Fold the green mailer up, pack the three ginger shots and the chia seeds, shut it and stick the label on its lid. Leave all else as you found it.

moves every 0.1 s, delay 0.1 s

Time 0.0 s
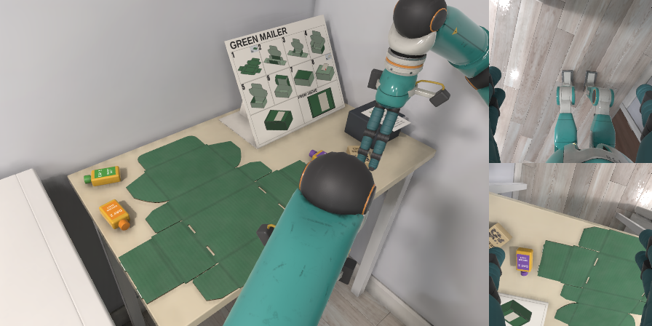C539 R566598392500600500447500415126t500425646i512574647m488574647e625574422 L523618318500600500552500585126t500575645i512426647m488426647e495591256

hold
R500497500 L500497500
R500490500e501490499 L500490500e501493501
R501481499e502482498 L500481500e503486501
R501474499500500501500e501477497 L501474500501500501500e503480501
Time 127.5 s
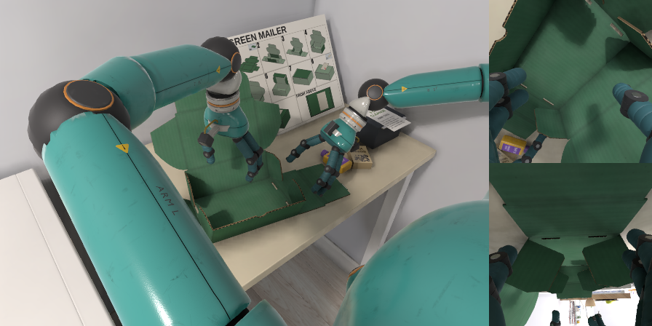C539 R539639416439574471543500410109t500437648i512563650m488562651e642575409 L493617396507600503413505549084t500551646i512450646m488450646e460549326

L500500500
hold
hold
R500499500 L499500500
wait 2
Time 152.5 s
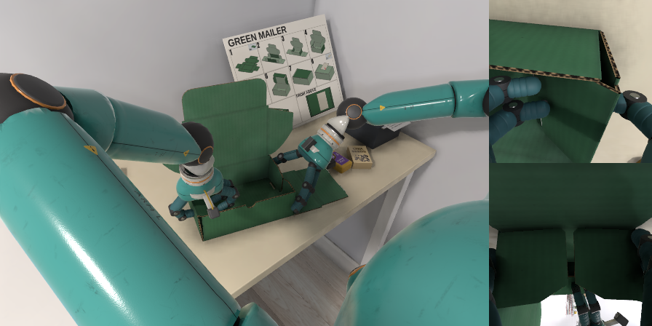C539 R524645409434568468544500410126t500421643i512568650m488576646e633586413 L480640385502596528408512463043t500531630i512468629m488474628e452541314

Rt500492496i500502498m500499500 Lt500494498i500506501m500498502
Ri500503497m500499500 Lt500497498i500503501m500496502
Rm500499500
Rt500501501i500502499
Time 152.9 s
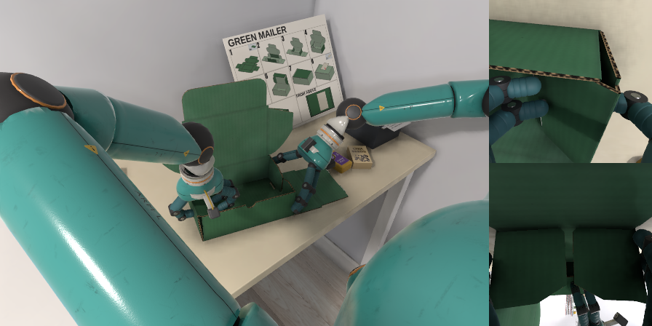C539 R524645408434568467544500410126t500414640i512569648m488576645e633586414 L480640385502596528408512463045t500532630i512467628m488472630e452541314

Ri500499501 Li500503502
Rt500503502i500498502
Rt500502501
hold
hold
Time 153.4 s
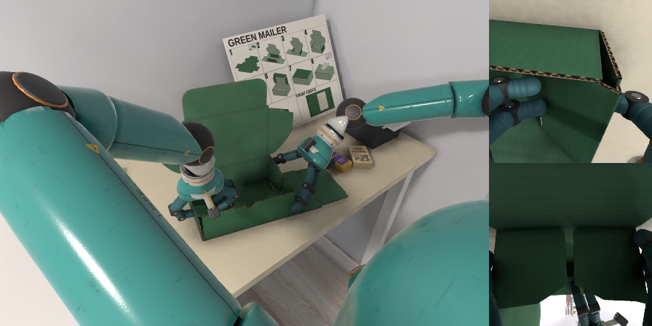C539 R524645409434568467544500410126t500417642i512569649m488577645e633586414 L480641385501596528408512463046t500533630i512468628m488471630e452541315

Ri500498501
Ri500497502
R501501500i500496502
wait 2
Ri500500499
Ri500504497
Ri500507496 Lt500497499
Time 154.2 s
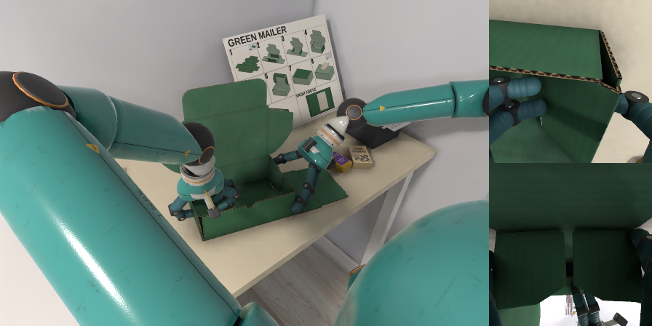C539 R524645408434568467544500410126t500417641i512567650m488576645e633586413 L480641385501596528408512463046t500533630i512468628m488471630e452541315

Ri500504498 L500502500495501503500t500499500i500501501
Ri500500501 L501499500489501505500t500500501i500500501
Ri500497502 L503499502486501505500
L506499503486501504500
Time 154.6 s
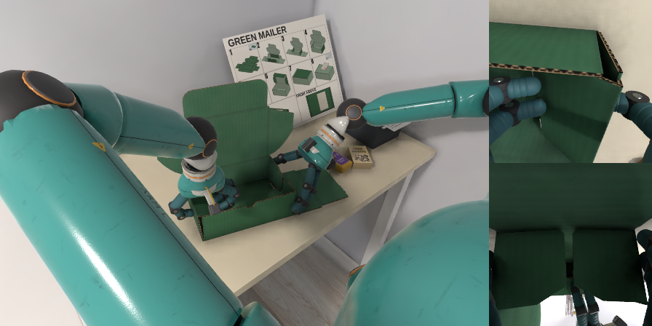C539 R524645408434568468544500410126t500417641i512572647m488576645e633586413 L480640385500597523407508463047t500533630i512467628m488471630e454541317

L505499502491501503500t500499499
Ri500497501 Lt500498498i500501499
Ri500495501 L502500501499500500500t500496498
Rt500501501i500494502 L501500501
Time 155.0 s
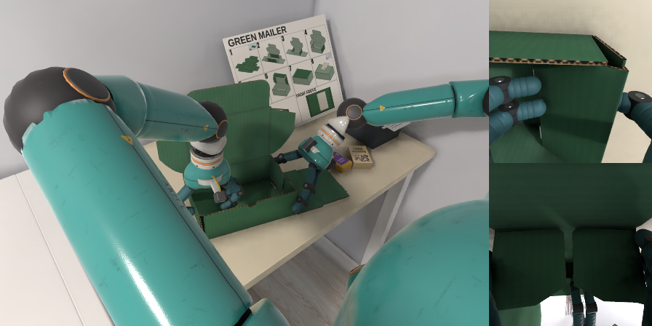C539 R525645409434568468544500410126t500416641i512570649m488576645e633586413 L481640385496600507407498464050t500536632i512467629m488471629e458543322

Rt500502501i500493502 Lt500495498
Rt500503501i500492502 Lt500494497
L500498500501500496500
L498496499503500492500t500493497m500500501
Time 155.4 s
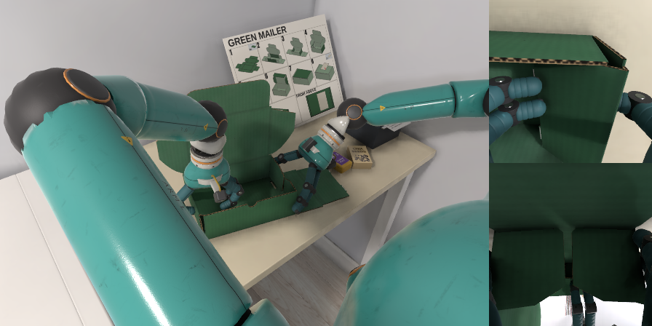C539 R525645409434568467544500410126t500416641i512569649m488576645e633586413 L481640385496600506407498463049t500536631i512468628m488471629e458544322

L497495499504500490500m500500501
L497495499503500490500m500501501
L497495499503500489500
L496496499503500488500t500498500
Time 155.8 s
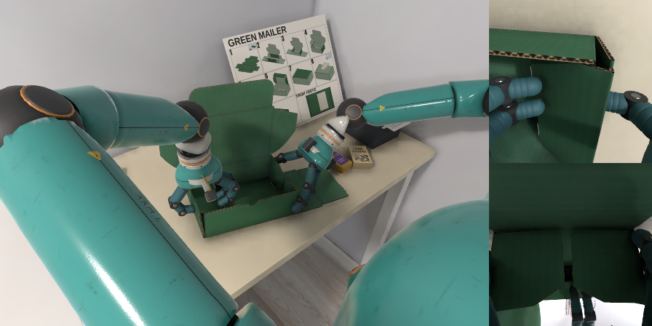C539 R524645409434568467545500410126t500417641i512567649m488576645e633586413 L480638385509599512408513464045t500531629i512468628m488469631e451546316

L497497499502501492500
Rt500500501i500503499 Lt500499501m500502499
Ri500506499 Lt500500501
Rt500501501
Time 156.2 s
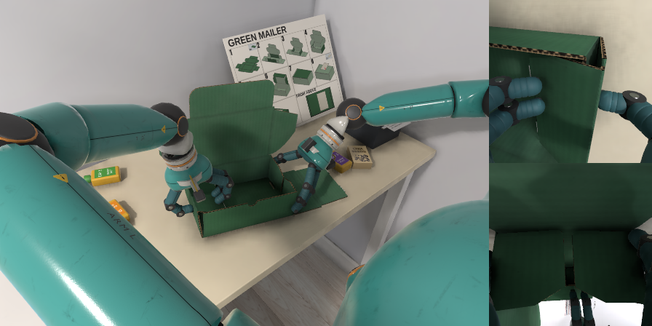C539 R524645408434568467545500410126t500417641i512565650m488576645e633586413 L479637384520597515409524465044t500531629i512468628m488469631e446549312

Rt500503502i500504500 Lm500502499
Ri500499500
Rt500503501 L501500501t500500499
L503500501
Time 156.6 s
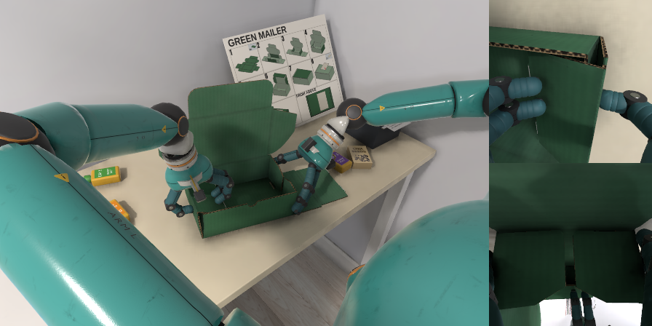C539 R524645409434568468544500410126t500416642i512571649m488577645e633586413 L479637384520597515409524465045t500532630i512468628m488470630e446549312

L504500501499500501500
L504500501
L504500502t500499500
L504500502500500501500
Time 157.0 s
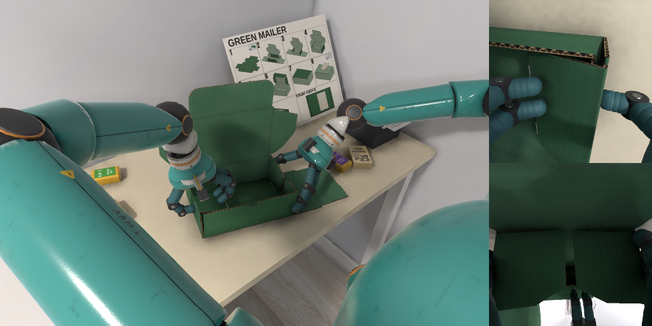C539 R524645409434568468544500410126t500418642i512569649m488577645e633586413 L481637385520597514409523465046t500533630i512468628m488471630e447549313

hold
hold
hold
L501503500498500503500m500499500
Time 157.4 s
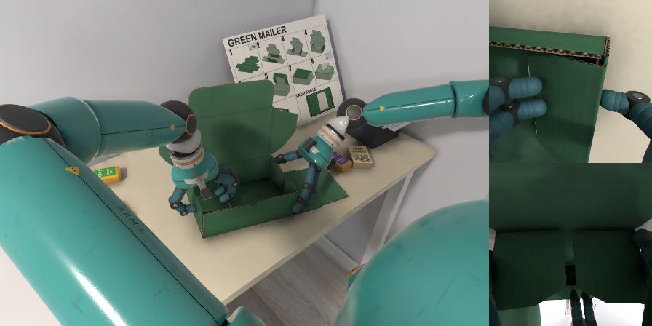C539 R524645409434568468544500410126t500418642i512569649m488577645e633586413 L482637385519597514409522465047t500534630i512468628m488471630e448548314

L500506500497500507500
L500507500497500508500t500497499
L500507500497500509500
L500508500498499509500
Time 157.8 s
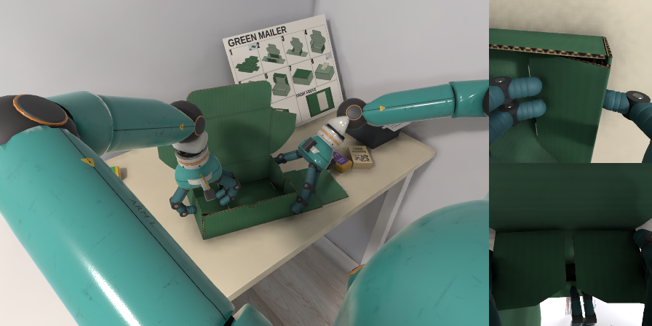C539 R524645409434568468544500410126t500418642i512569649m488577645e633586413 L482638385513599511408516464047t500534630i512468628m488471630e451547317

L500508500499500508500
L500506500500500505500
Lm500500501
hold
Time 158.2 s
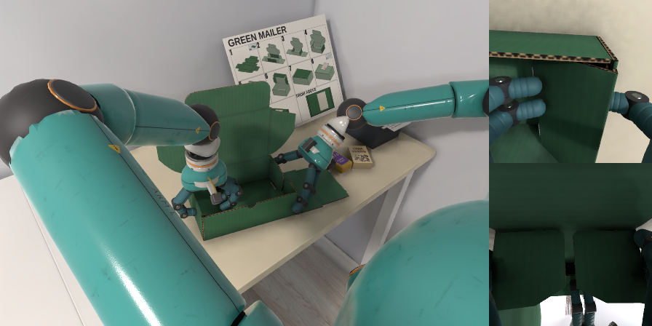C539 R524645409434568468544500410126t500418642i512569649m488577645e633586413 L481641385501600508407504464046t500533629i512468628m488470630e456546321

hold
L499504499502500501500t500500501i500505503m500499501
L498507498505500501500t500501501
L497509497506500501500
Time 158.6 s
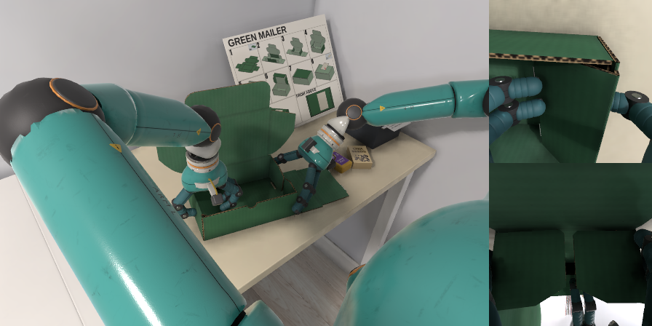C539 R524645409434568468544500410126t500418642i512569649m488577645e633586413 L481642385500600510407504463046t500533630i512469629m488470630e456545321

L497508497506500501500t500496499i500499500m500503499
Rt500499500i500498501 L497507498506500502500t500496499i500499499
Rt500498500 L497506498505500502500t500496498i500500499m500504499
Rt500498499 L497506498505499503500t500497499i500503500m500504500
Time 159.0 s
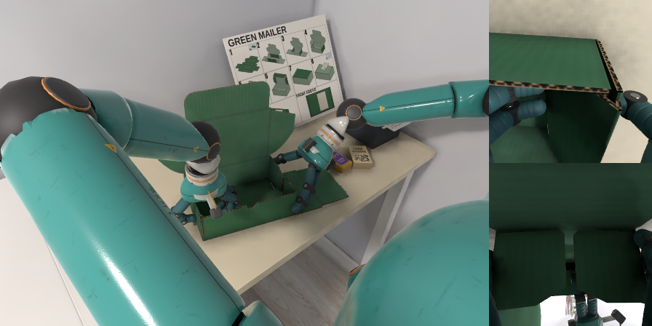C539 R524645408434568467544500410126t500417642i512569649m488577645e633586413 L480645384498598519407505464042t500531630i512471630m488471630e455544319

Ri500499500 L497506498506499503500t500497499m500503500
L497505498505500503500i500503500m500503500
Rt500502500 L497505498505500502500t500497500i500503500m500503500
Ri500501500 Le496503498
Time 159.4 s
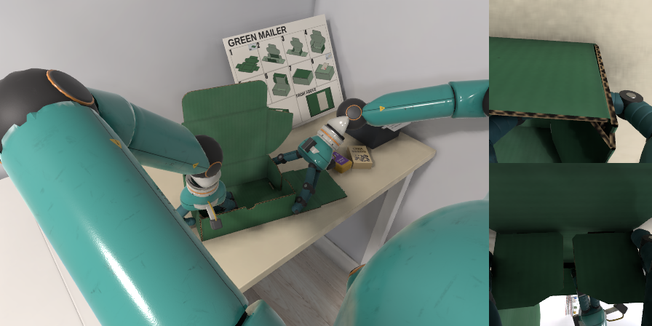C539 R524645408434568467544500410126t500415641i512567649m488577645e633586413 L479647384493596526407504463036t500528628i512473630m488475630e456542319

Lt500497500i500503500m500503500
Rt500500501 L498501500t500496499i500504499m500503499e495505498
L498501500t500496499i500504499m500504499
L498501499t500495498i500505499m500505498
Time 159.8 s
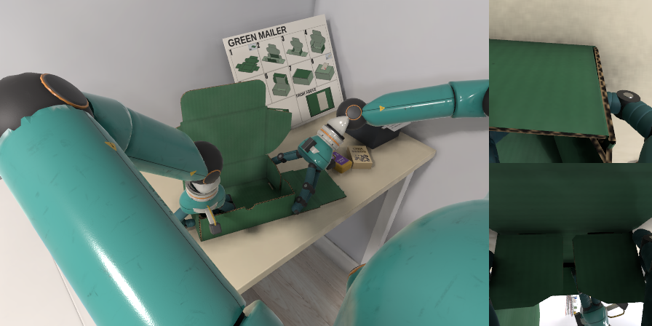C539 R524645409434568468544500410126t500417641i512568649m488577645e633586413 L478648383493595529407504463033t500526629i512475630m488476630e454543318

Li500505499m500506498
L499501500t500495499i500505499m500506498
L498500500t500494499i500506499m500506498
Lt500494499m500507498
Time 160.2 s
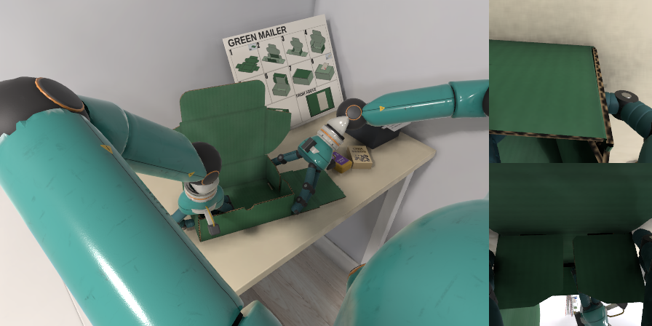C539 R524645409434568468544500410126t500417642i512568649m488576645e633586413 L477648383493595529407504464029t500524628i512477630m488478630e453544318

Lt500493498i500507498m500507497
Rt500501500i500500499 Li500507497m500508497
Lt500492498i500508497m500509497
Lt500492497
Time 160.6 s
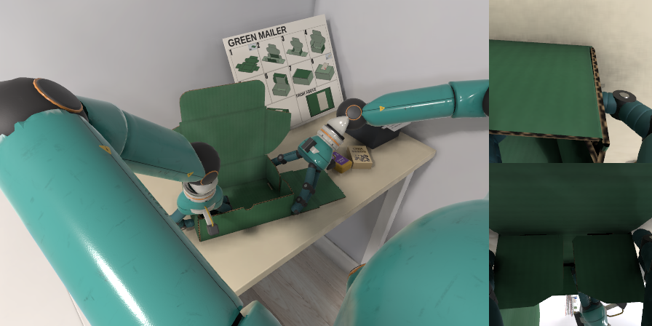C539 R524645409434568468544500410126t500417642i512568649m488576645e633586413 L477648383492595529407504464026t500522628i512478630m488479630e453544317

Rt500501500 Lt500491497i500509496m500509496
Rt500502501 Lt500491496i500510495m500510495
Rt500503501 L501499501t500490497m500511495
Rt500503502 Li500511495
